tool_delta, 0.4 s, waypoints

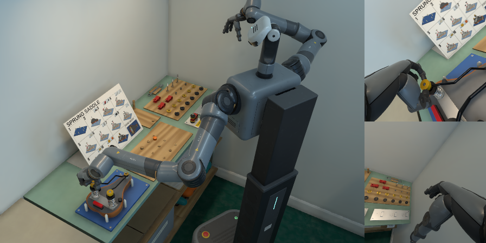R 299 787 1778, 0 100 0, -54 0 84, 96, tips 17 -13 122, 29 106 123, 6 107 125, -18 107 121. L -350 1154 1007, 1 100 0, 80 -1 -60, 10, tips 17 -28 107, 26 -66 108, 6 -43 68, -13 -40 60. Base. Camera 1287, 2 62 79, 100 -3 0

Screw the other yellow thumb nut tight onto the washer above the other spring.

R500500500 L504497500499500595490t501493498i499508497m500500497r500499498 B500500500
